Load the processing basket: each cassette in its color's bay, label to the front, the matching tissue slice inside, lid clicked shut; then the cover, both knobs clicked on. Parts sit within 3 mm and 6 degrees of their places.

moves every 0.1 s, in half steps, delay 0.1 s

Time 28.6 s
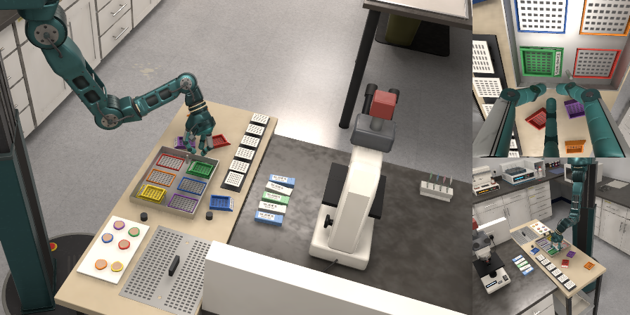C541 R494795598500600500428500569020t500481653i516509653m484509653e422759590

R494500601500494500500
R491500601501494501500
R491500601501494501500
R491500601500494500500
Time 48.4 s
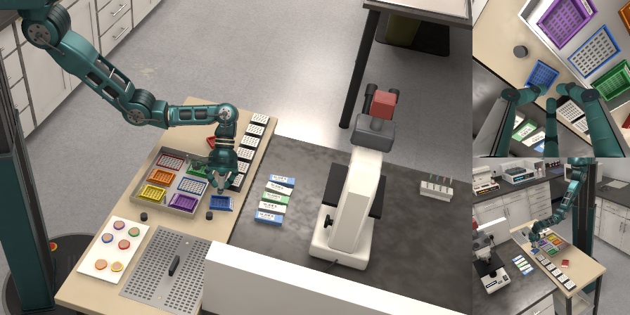C541 R514796553499600500503500600020t500482653i516509653m485509652e449741576

hold
hold
R500502500
hold
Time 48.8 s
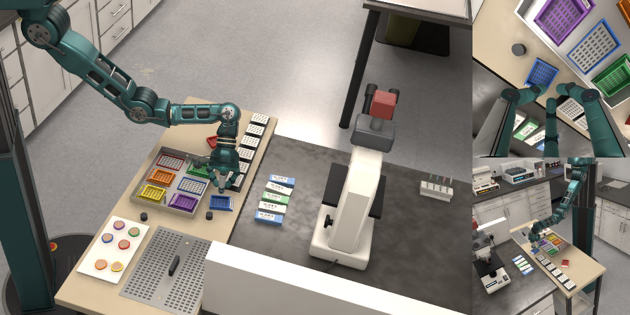C541 R515796553499600500505500600020t500482653i516509653m485509652e450739576

hold
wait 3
R499504501
R499516501
R500530503500500497500
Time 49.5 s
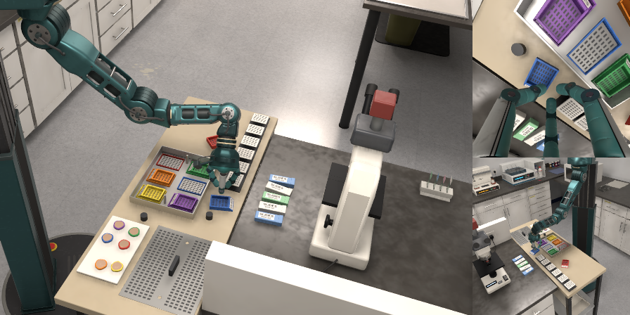C541 R515796553499600500505500600020t500482653i516509653m485509652e450739576

R500542503
R500546503t500503500i497498500m502499500
R500534500t500506500i495497500m504498500
R500518500i495497500m504498500
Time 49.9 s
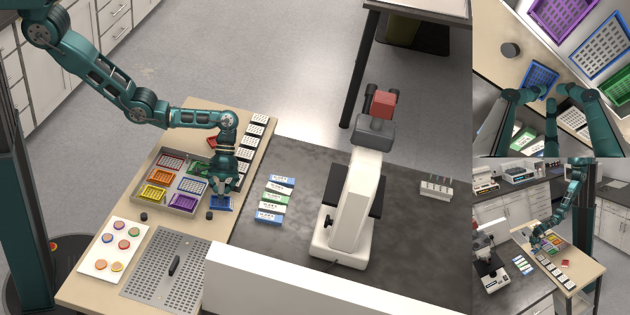C541 R515804554500600500505500600018t500482653i515509653m485509652e450740576

R500508500t500506500i495497500m504497500
Rt500505500i495497500m504497500
Rt500500499i494497499m501500500
Rt500500499i493496498
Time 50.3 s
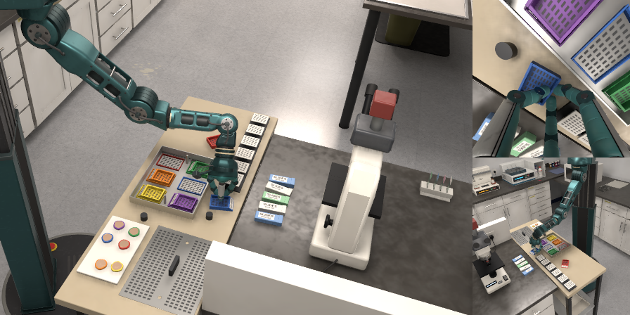C541 R515806554501600500505500600008t500489653i511506654m489507653e450739576

Rt500511495i487492492m513493493
Rt500521489i477486482m524486483
Rt500528483i469482472m530483475
Ri471483474m527484478
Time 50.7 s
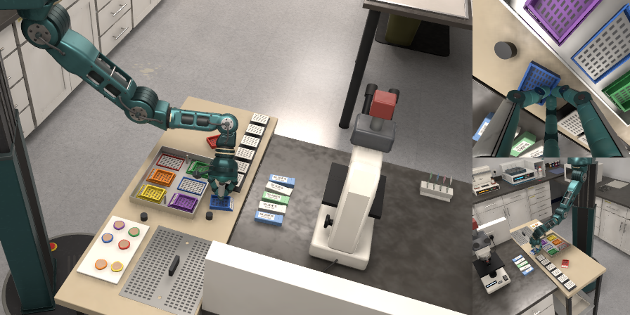C541 R515806554501600500505500600002t500489653i507504653m493504651e450740576

Ri472483475
Rm525485479
R500500500i472483476
R500488500501502501500
R500474500501504501500
R501454499500514500500i472484475m527485477
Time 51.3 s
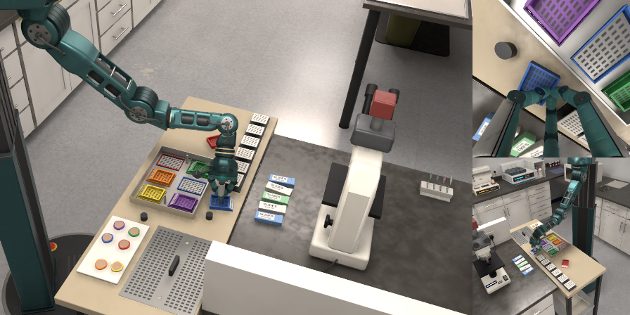C541 R515806554500600500505500600000t500489652i506503652m494504651e451739576

R501442499501524499500
R500444500505534494500
R499458501509544492500
R501474501511552488500
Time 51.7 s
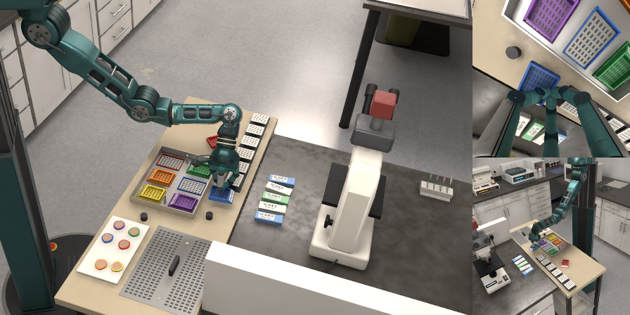C541 R515795554503600501521498598000t500489652i506503652m494503651e452738575

R508484499513560482500
R514494499514564478500
R520494496514564475500
R525494496514564472500
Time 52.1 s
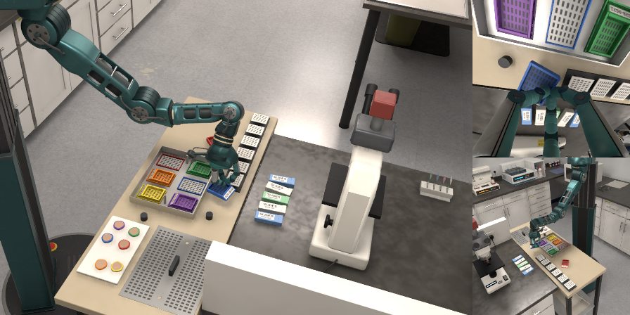C541 R517791554517598506558485580000t500489652i506503652m494503651e452737573

R528496493512566471500
R526496491514566472500
R525494490515566474500
R521492489518568476500
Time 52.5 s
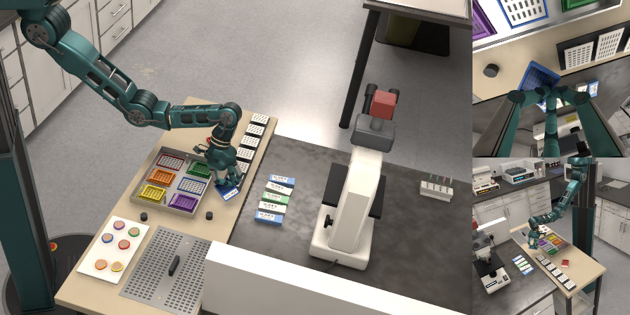C541 R523790553539592502583464543000t500489652i506503652m494503651e451738570

R515494489519568479500
R505496491520566483500
R498498493523568486500
R493498493525568490500
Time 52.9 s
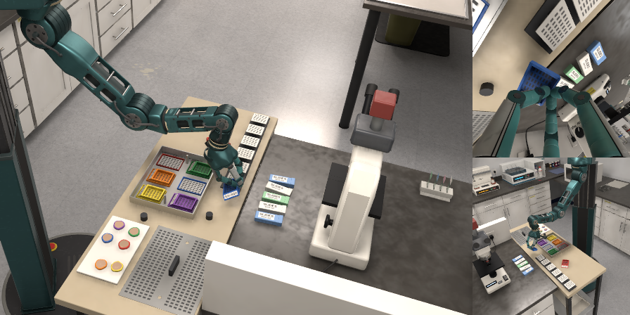C541 R527789550551585491585448494000t500489652i506503652m494503651e449740568

R486500495525568493500
R477502496527568497500
R470504500528568501500
R462504504529566507500
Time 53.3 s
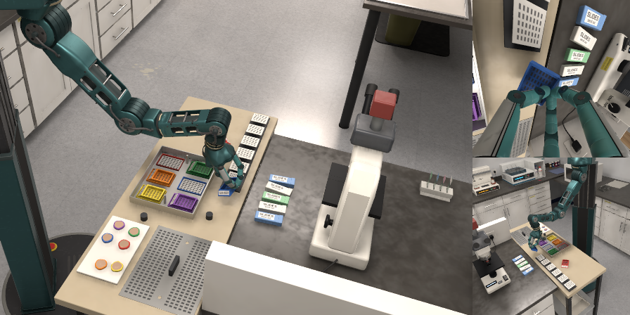C541 R524788549549585481567450445000t500489652i506503652m494503651e445743566

R457506507530566511500
R448506510532564515500
R443506513532562515500
R439508515531560519500
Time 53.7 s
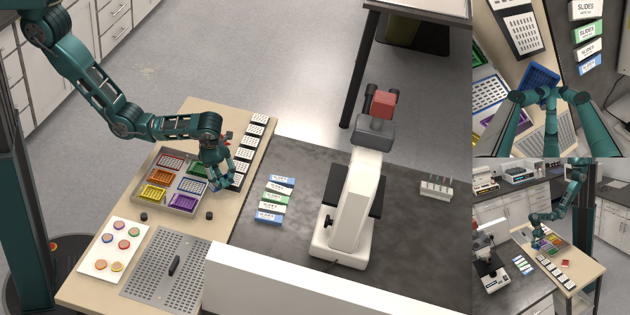C541 R515790551533592481534469411000t500489652i506503652m494503651e440747565

R437508517528556522500
R439506515524548521500
R443506513521542519500
R450506509517534517500
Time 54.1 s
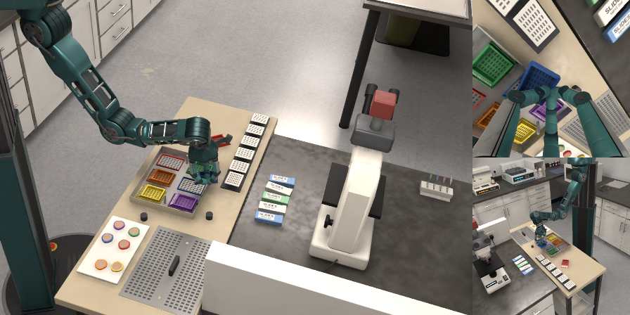C541 R501791554513599491498491400000t500489652i506503652m494503651e434751564

R459508504512526516500
R469516502508520512500
R480520501505516507500
R489522501503510503500
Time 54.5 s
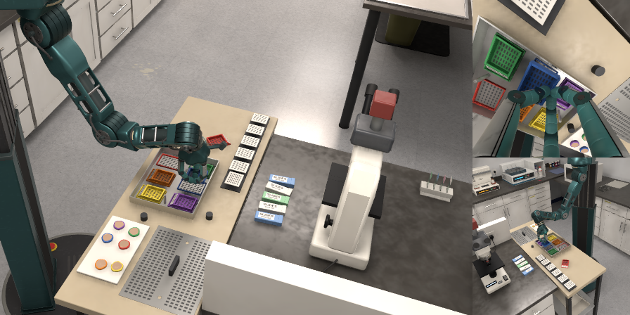C541 R492793556501600499478499402000t500489652i506503652m494503651e429754564

R496518502501506501500
R499510501
R500504500
hold
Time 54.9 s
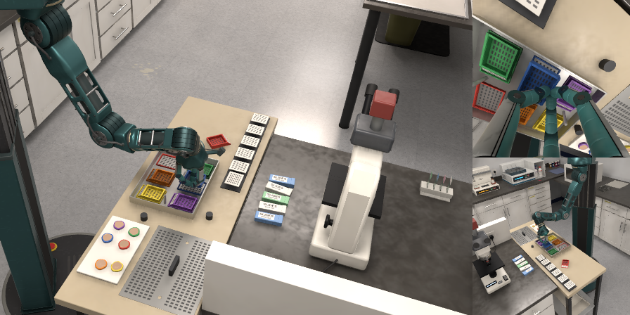C541 R490797556499600500472500404000t500489652i506503652m494503651e427756564

hold
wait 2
R500500500499500499500
R500502500
R499508501
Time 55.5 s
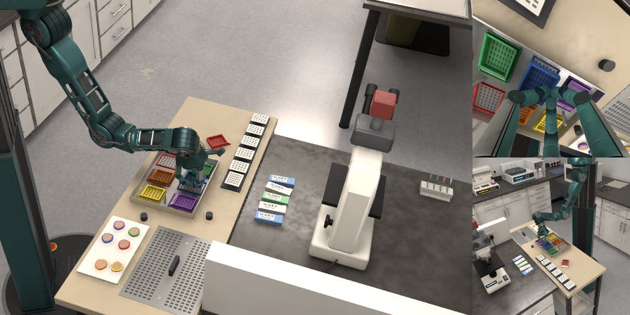C541 R490797556500600500472500404000t500489652i506503652m494503651e427756564

R499518501
R499528501
R500524500
R500516500
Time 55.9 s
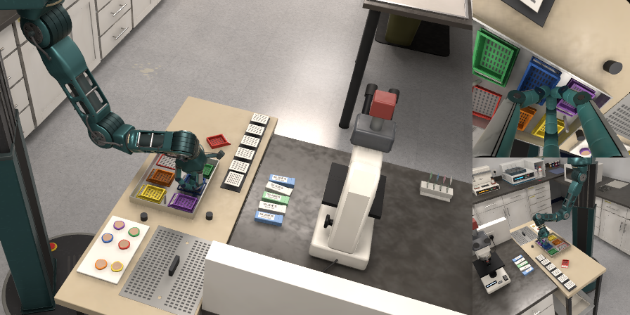C541 R490802556500600500472500404000t500489652i506503652m494503651e426756565

R500510500
R500510500
R500506500
R500504500
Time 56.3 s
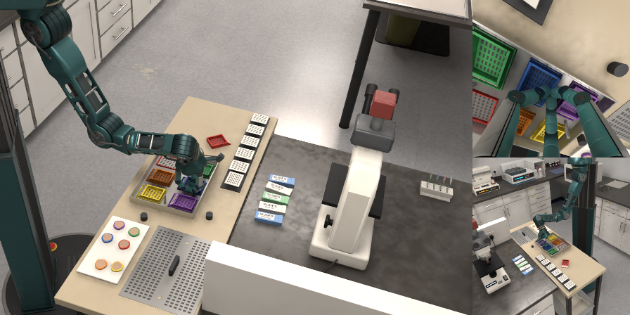C541 R490804556500600500472500404000t500489652i506503652m494503651e425757565

hold
hold
R500500500t500514493i485491489m514492490
R500498500t500501500i499500500m501500500
Rt500499500i501500500m499500500
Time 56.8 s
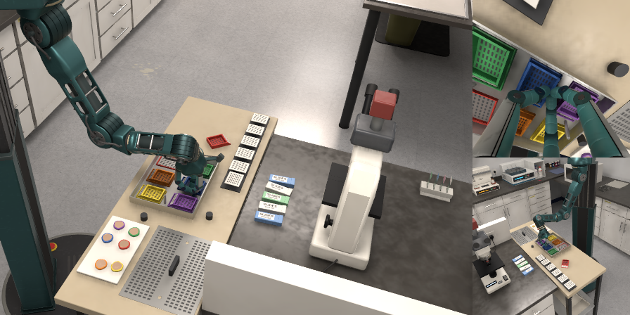C541 R490804556500600500472500404001t500489653i506504652m494504651e425757565

Rt500499500i501501500m499501500
Rt500499499i501501499m499501499
Rt500498499i502501499m498501499
Rt500496499i506504500m495503500
Rm494503501
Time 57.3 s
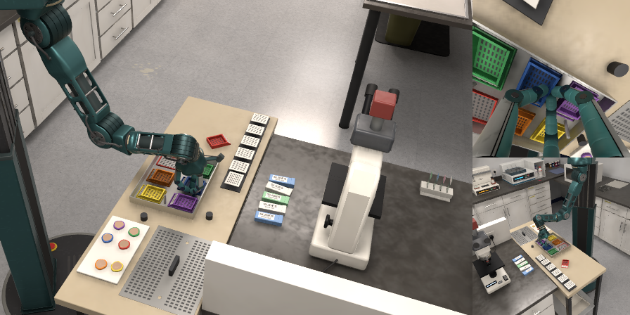C541 R490804556500600500472500404006t500485653i508505652m492505651e425757565

Rt500499500
Rt500501500m498501501
R500496500t500501500i501501500m498501501
R501486501500498500500
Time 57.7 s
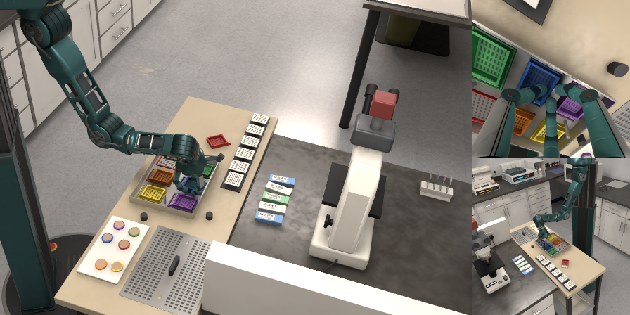C541 R490804556500600500472500404016t500483652i514508652m486508652e425757565

R503474503500496500500t500498500i502501500m498501500
R508464509501490501500
R514462518503486503500t500499500
R523472526503480505500
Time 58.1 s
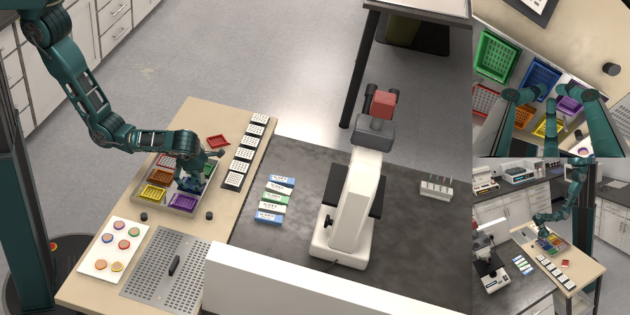C541 R491799557500600500476500403019t500482652i515509652m485509652e427756564

R532484533503476505500
R541494541503472503500
R545500545501468501500
R548504548500462500500
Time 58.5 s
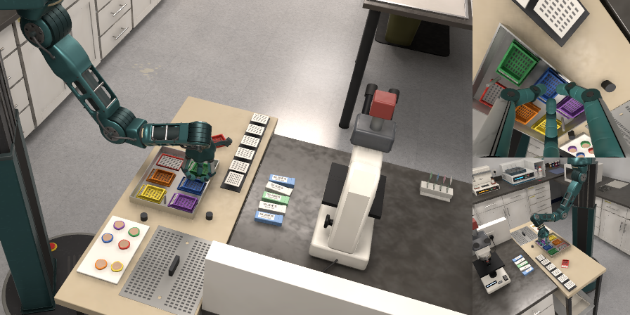C541 R497795564497600502493502400020t500482652i516509652m484509652e436750565

R549504551499456499500
R549502554496448496500
R547500555494442495500
R543500557494436492500
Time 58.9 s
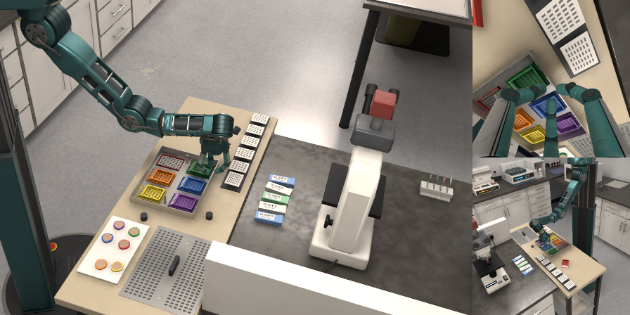C541 R507796574497600499525500403020t500482652i516509652m484509652e448741570

R539500556494432489500
R532498552494430489500
R524496548494428489500
R518496546495426488500
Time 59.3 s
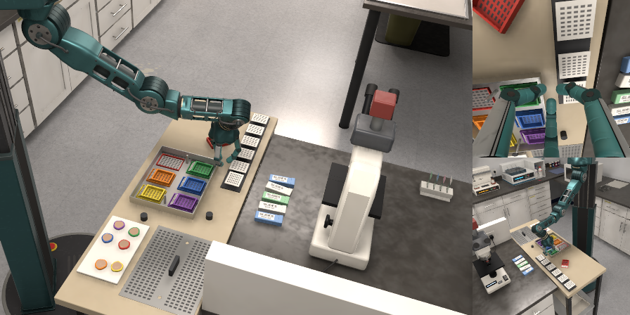C541 R516796586505600495567493426020t500482652i516509652m484509652e459729578

R514498544495426490500
R510498543495426493500
R505496542497426495500
R498498541497426497500
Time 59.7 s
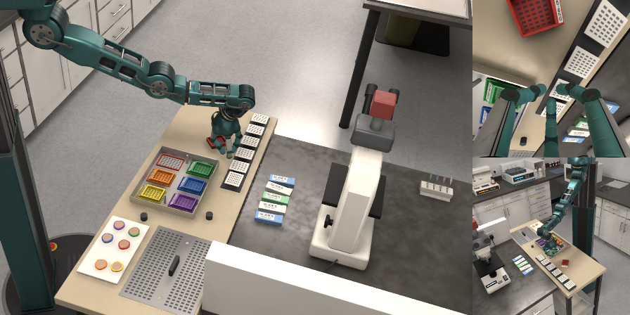C541 R519795595515599497595485472020t500482652i516509652m484509652e463722587

R495498541497426500500
R491500540496426502500
R488500538497428503500
R484500536498428506500
